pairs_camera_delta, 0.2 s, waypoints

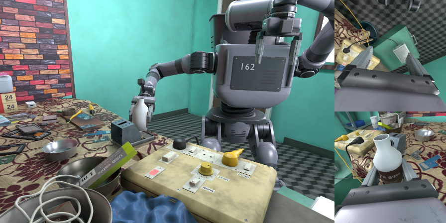R -106 21 808, -7 56 -83, -100 -8 3, 60. L 343 -163 664, -3 96 28, 100 5 -7, 94. Camera 1053, 3 -96 -28

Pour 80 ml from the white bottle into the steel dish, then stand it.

R: position x=+0 y=+0 z=+0 rotation rx=+0.1 ry=+0.0 rz=-0.1 grip=-9
